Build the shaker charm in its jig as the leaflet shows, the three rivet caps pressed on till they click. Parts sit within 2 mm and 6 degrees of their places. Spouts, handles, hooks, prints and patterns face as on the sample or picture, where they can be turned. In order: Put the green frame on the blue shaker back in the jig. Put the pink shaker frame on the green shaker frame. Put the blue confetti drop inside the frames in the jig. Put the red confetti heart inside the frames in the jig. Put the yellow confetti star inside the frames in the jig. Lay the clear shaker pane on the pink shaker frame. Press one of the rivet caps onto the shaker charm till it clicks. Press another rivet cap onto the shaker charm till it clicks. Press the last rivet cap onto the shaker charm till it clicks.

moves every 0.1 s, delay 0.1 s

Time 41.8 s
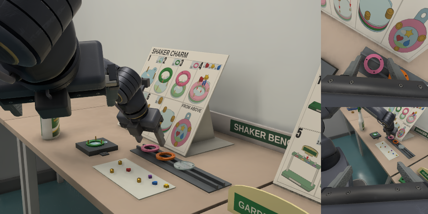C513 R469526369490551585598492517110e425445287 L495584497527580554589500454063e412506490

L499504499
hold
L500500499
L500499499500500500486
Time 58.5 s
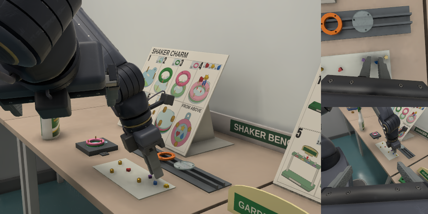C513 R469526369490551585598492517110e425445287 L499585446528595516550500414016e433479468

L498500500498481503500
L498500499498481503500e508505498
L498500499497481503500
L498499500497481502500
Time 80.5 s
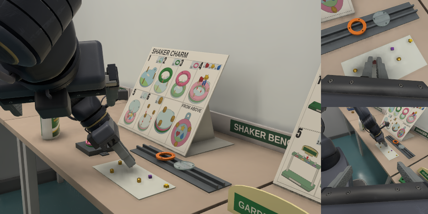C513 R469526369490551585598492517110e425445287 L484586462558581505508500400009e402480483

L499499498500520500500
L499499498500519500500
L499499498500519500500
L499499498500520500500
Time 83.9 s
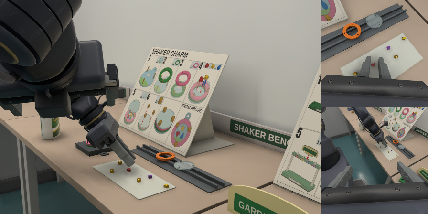C513 R469526369490551585598492517110e426444287 L484584462563578506509500400018e395490489

L499499501501480498500
L498500500501480499500
L499499500501480499500
L499499500501480499500
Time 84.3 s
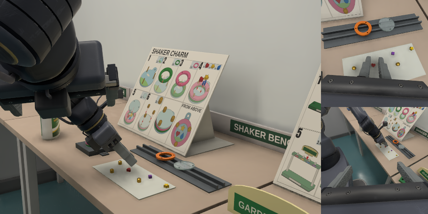C513 R469526369490551585598492517110e426444287 L484584462560576524538500407018e400498491

L498499501501480499500
L498500501501481499500e522517500
L498500500501481499500
L498499500502480499500
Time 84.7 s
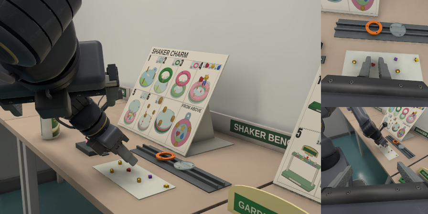C513 R469526369490551585598492516110e426444287 L484584463552575541563500422018e410505491

L497498500502480499500
L497499499502482499500
L498499499501487499500
L498500500501491500500
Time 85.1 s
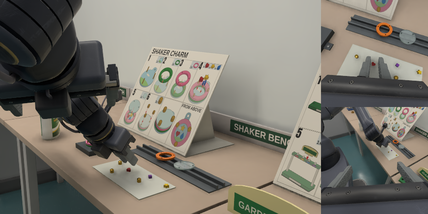C513 R469526369490551585598492517110e426444287 L483584463539573555581500442018e420509489

L498499500
L499499499500499500500
hold
hold
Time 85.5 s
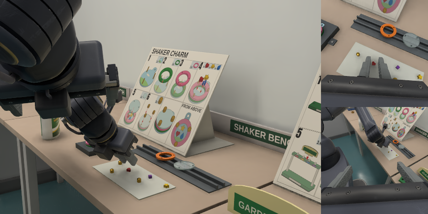C513 R469526369490551585598492517110e425444287 L483584463536573558585500447018e421510488

L500501500
L500503501500499500500
L499506501500498500500
L499508501
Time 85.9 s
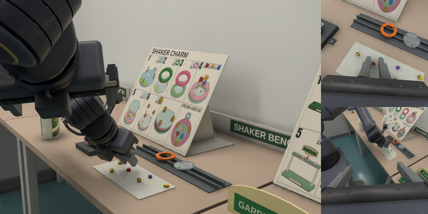C513 R469526369490551585598492517110e425444287 L483585463536573558585500447018e421511488

L500507500500499500500
L500504500500499500500
hold
hold
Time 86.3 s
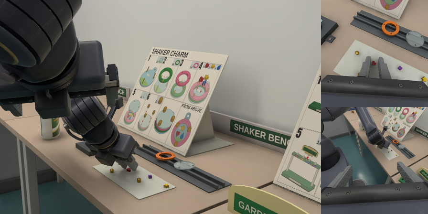C513 R469526369490551585598492517110e426444287 L483588463535573559586500449018e423513488

L499499499500500500490
hold
hold
hold
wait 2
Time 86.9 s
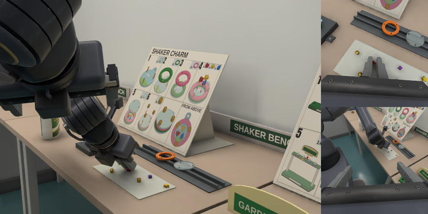C513 R469526369490551585598492517110e425444287 L483588463535573559586500449010e423513488

L500495500
L499490500
L499483500
L499478500e493488501
L498478502500499499500
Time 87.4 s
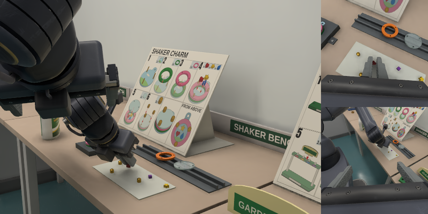C513 R469526369490551585598492517110e425444287 L483583463535573559586500449010e421509488

L495484506500498499500
L489491514500497500500
L483498522500495500500
L476500531500493500500
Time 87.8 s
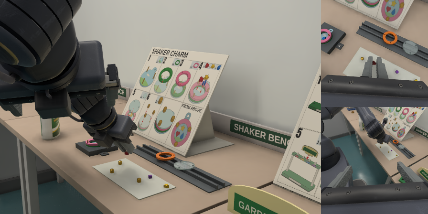C513 R469526369490551585598492517110e425445287 L480577468533573560588500452010e414504490

L471500538500491500500
L468500543500490500500e457491506
L467500543501490500500e458492504
L467500544501490500500e459490501
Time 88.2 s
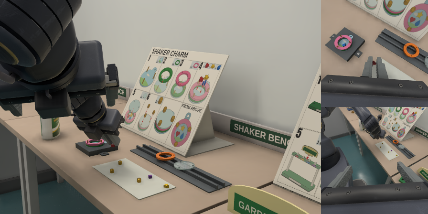C513 R469526369489551585598492517110e426444287 L468578484525573563593500464010e397500492

L468500541500491500500e462490498
L472501535500492500500
L478502527500493500500
L485503519500495500500
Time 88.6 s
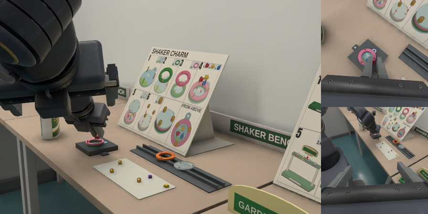C513 R469526369490551585598492517110e426444287 L455578501516573566597500476010e383497491

L491503511
L496502505501499500500
L498501501
L500500499500500500500
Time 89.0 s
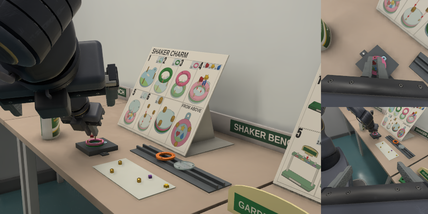C513 R469526369490551585598492517110e426444287 L452580506514573567598500479010e381497491

hold
hold
hold
L500499499501500503500
L501500499503500507500
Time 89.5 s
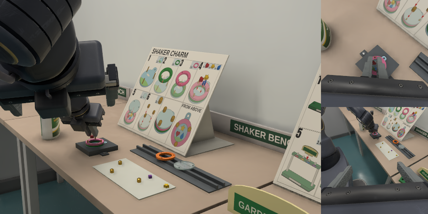C513 R469526369490551585598492517110e426444287 L452580506514573567598500479010e382497491

L502500499504500512500
L501500500504500516500
L501500500503500516500
L501501499502499514500
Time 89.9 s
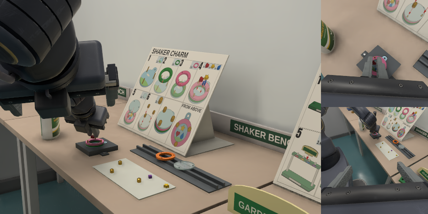C513 R469526369490551585598492516110e426444287 L453580506500571571596520480010e394497491

L501503498501499509500
L500505499500500505500
L499506499
L499506499
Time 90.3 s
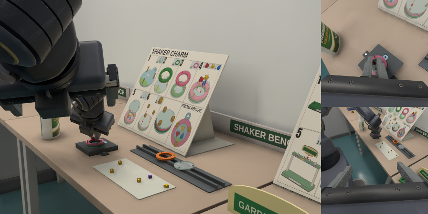C513 R469526369490551585598492517110e426444287 L453582506491570571593531481010e399499492

L500505499
L500503500
hold
L499500499
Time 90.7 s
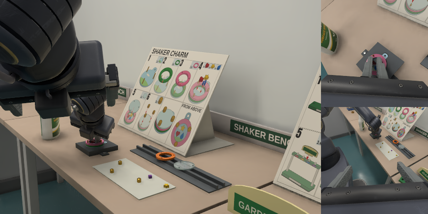C513 R469526369490551585598492517110e426444287 L453584506492570571593531480010e399501492

hold
hold
L499499500500500500504
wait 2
L500499499
